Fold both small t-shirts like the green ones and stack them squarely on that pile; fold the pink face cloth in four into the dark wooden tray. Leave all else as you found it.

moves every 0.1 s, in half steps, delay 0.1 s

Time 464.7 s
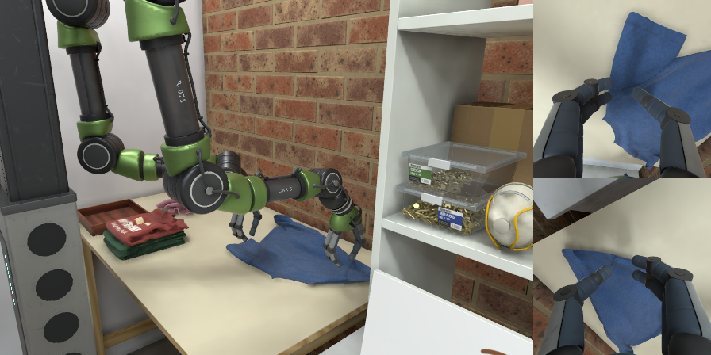C516 R550626491502600501407503464026t500478645i512522646m488521646e462556435 L483626534500600500567500574026t500522646i512479647m488479647e386557514

R532560535t500508497i500493498m500494498 L513560481
R528564529t500499501i500500501m500500501 L511564483
R520562520m500502501 L509562482
R512554513 L506556485
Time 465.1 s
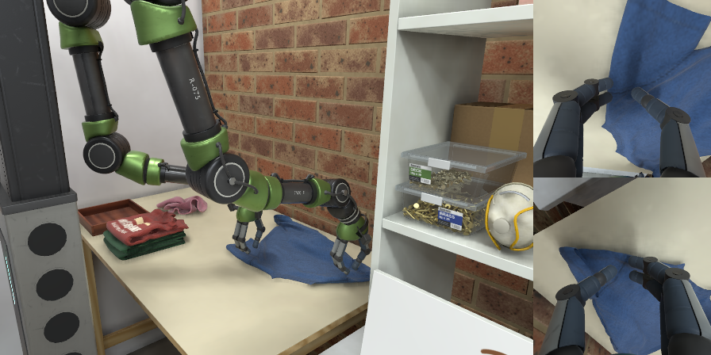C516 R556637497499600500406500465018t500483644i512518646m488518646e472554442 L485637531500600499569501573026t500522646i512479647m488479647e389557514

R504538506 L502538490
Ri500501500
hold
hold
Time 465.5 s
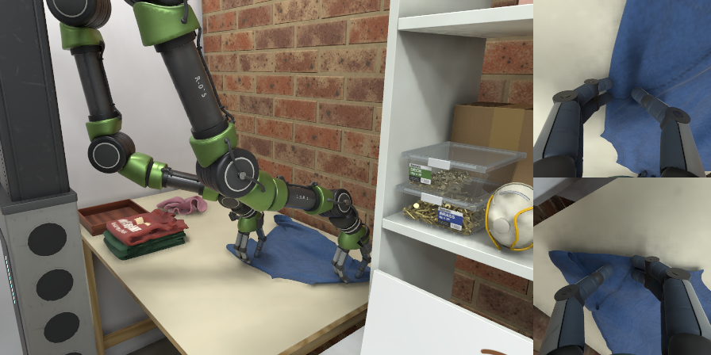C516 R557643499500600500406500465024t500479646i512520647m488520646e477552446 L486643529500600499569500573026t500522646i512479647m488479647e393557514

hold
L498500499
R500500500 L498502499
R500502500 L498504499
R498504499 L498506499
R498506499 L498506499
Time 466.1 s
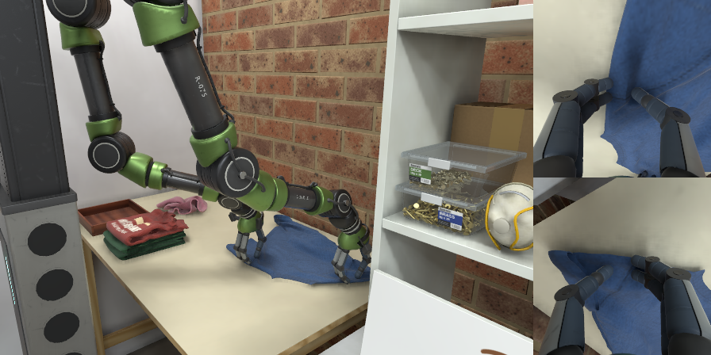C516 R557643499500600501406500465024t500479646i512521647m488520646e477552446 L486643529500600499569500573026t500522646i512479647m488479647e393556514

R498506499 L498506499
R498506499t500499500 L498508499
hold
L498506499500500500500
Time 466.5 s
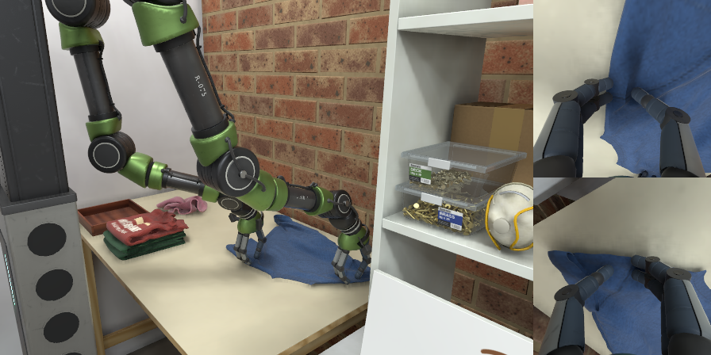C516 R557643499500600501406500465024t500479645i512521647m488520646e477551446 L486644529500600500569500573025t500522646i512480646m488479647e393556514

Rt500498500m500501500
hold
R496506499
Rt500498501
Rt500503501i500495500m500496501 Lt500495500i500505500m500505500
L499506502
Rt500504500 L501504503t500495500m500505500
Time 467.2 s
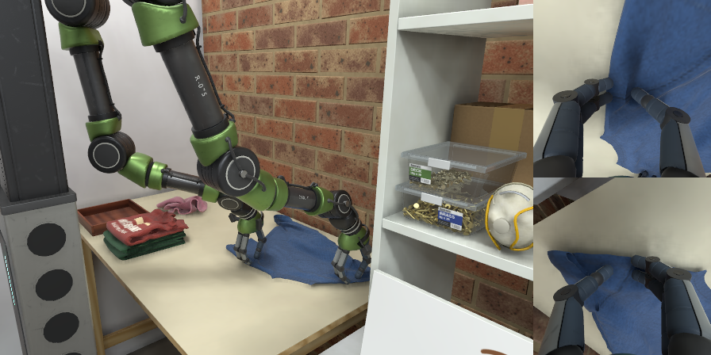C516 R557643499500600501406500465024t500479645i512520646m488520646e478551446 L486644529500600500569500573024t500521646i512480646m488480647e393556514

Rt500505500i500495500m500495500 L500504504t500495500i500504500m500505500
R494504498t500505500i500495500m500495500 Lt500495500i500504500m500505500
Rt500505500i500495500m500495500 L499504504t500495500i500504500
R495506496t500505500i500495500m500495500 L499504502t500495500i500504500m500505500
